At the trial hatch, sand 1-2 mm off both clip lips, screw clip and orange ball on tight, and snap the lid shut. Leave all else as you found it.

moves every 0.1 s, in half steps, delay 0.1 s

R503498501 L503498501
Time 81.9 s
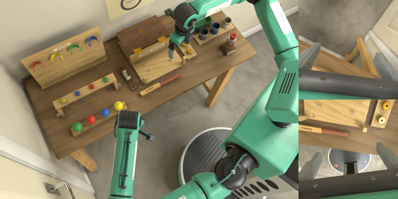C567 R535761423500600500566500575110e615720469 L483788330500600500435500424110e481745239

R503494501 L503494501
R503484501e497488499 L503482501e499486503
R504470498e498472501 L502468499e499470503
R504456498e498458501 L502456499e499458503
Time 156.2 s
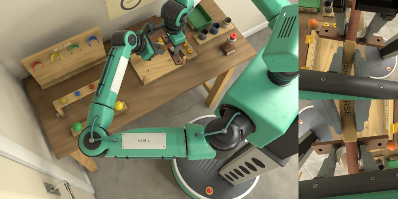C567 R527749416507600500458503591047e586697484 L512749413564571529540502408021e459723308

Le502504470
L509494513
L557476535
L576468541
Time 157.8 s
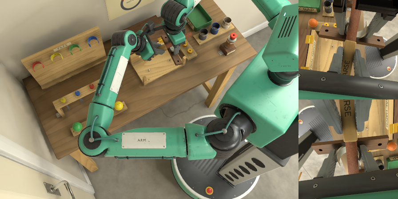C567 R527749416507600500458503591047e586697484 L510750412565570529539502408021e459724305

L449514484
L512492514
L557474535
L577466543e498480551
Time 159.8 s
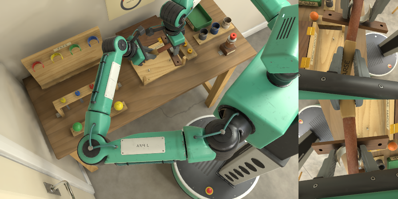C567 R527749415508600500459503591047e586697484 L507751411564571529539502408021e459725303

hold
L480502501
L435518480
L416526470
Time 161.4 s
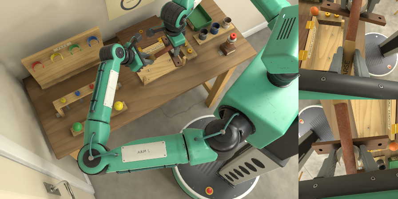C567 R527749414508600500458503591047e586697484 L503753405563570532543502410021e460725295

hold
hold
L527486529
L551474559502500499500
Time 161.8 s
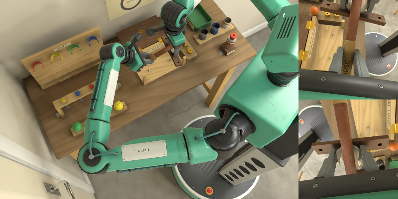C567 R527749415508600500458504591047e586697484 L503753405563570532544502410021e460725295

L569468561
L565470545
L514488513
L456510489
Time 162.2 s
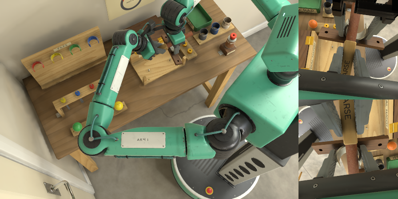C567 R527749416507600500459503591047e586697484 L516748415564571529539502408021e459723309

L421524474e502512449
L426524476e502504453
L479504500
L536482526
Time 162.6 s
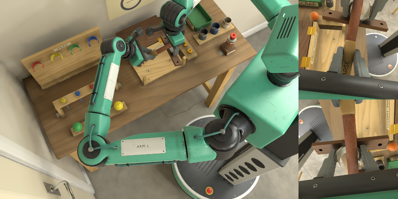C567 R526749415507600500458503591047e586697484 L503752409565570530539503408021e459725302

L571468539
L567470537
L514490513
L456512489
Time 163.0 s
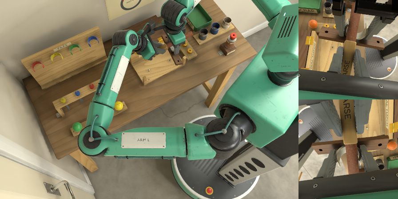C567 R527749416507600500459503591047e586696484 L515748414564571530539503408021e459723309

L421526474502490499500
L426522476
L481502499
L536482526e497484524
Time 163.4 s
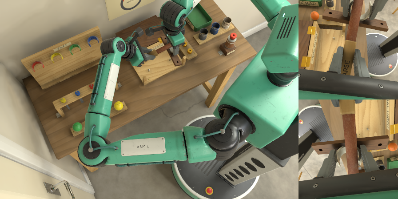C567 R526749415507600500458503591047e586697484 L503752409565570531540503408021e459726302

L572470541
L567470537
L514488513
L457512487
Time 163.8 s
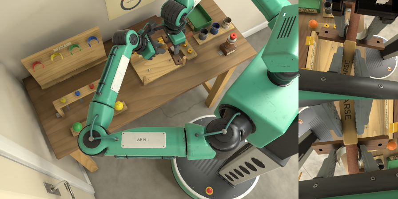C567 R527749416507600500459503591047e586697484 L516748415564571530539503408021e459722309

L428526459
L426528442500492500500
L427528448501498502500
L428528466504508503500
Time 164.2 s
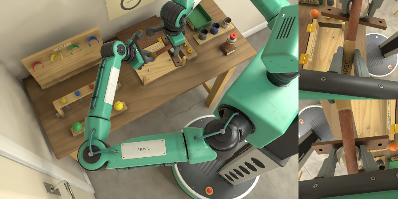C567 R527749414508600500458503591047e586697484 L502753405564570532542503410021e460725298

L454518486
L484506495
hold
hold
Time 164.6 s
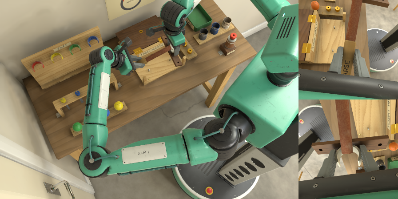C567 R527749415508600500458504591047e586697484 L493756402564570531539505408021e460727293

hold
L503498501
L502500504
L505500504
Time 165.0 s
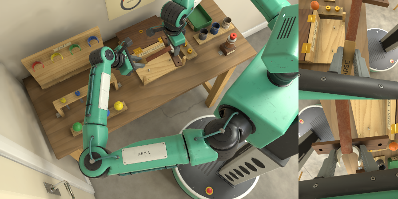C567 R527749415508600500458503591047e586697484 L493756402564570531539505408021e460727293

hold
hold
hold
L482508491499500503500e500494496
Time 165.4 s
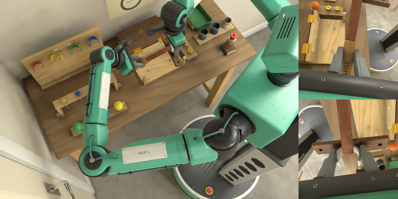C567 R527749415508600500458503591047e586697484 L494756403564570531539505408021e460727293

L468524483498498505500
L480554475499494514500
R502500499500502500500 L506582472499490523500
R501504502501512497500 L530594475498488526500
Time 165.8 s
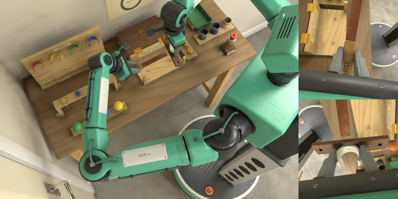C567 R527749415508600500459504591047e586697484 L489765399558575532541507409021e461727290

R501512506502526495500 L545592483497490524500
R495530516502542490500e495510498 L552594491498490522500
R490548524500552487500e496520502 L551592498500492521500
R485560526500558487500e494530501 L548588502499494519500
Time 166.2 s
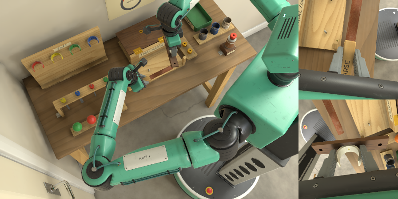C567 R526754417513599498481504598047e585698484 L498786395542584534547513412021e463731285

R483566527498560488500e498542505 L544580506497494515500
R481570528495560487500e501544506 L533566512499496512500
R482574530495560487500 L526554515499498507500
R479572529493560488500 L519542515e500518530
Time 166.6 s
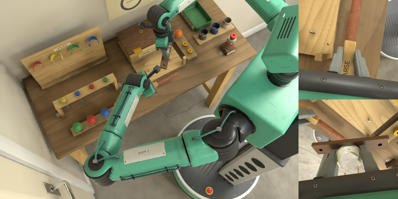C567 R521769423521597488526507596047e585705485 L506803397532588535548517414021e463738290

R478572527492560489500 L515536512501498502500
R480574526490560490500 L514530513
R481572524491558491500 L513526511
R483560520492552493500 L508516507
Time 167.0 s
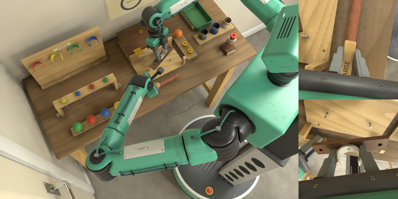C567 R516785428521594472565508575047e586716486 L509811400530589535548518414021e463742295

R487548514491544496500
R491534509494534497500
R496522505495524498500
R500508500497514499500
